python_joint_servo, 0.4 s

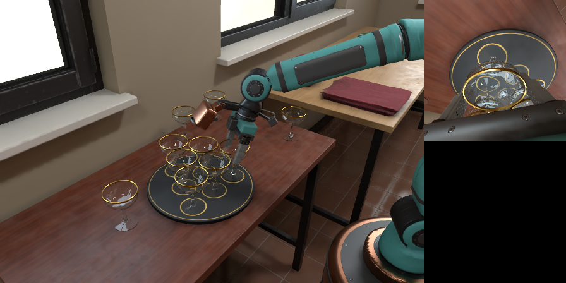R joints -39 -3 114 9 53 -28, 520 402 865, 14 27 -95, -88 47 0, 89. Camera -98 1020 1428, 65 -56 -52, -66 -75 -1
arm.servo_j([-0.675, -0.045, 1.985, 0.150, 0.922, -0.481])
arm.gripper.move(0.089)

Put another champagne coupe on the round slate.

arm.servo_j([-0.674, -0.045, 1.989, 0.152, 0.918, -0.482])
arm.gripper.move(0.106)
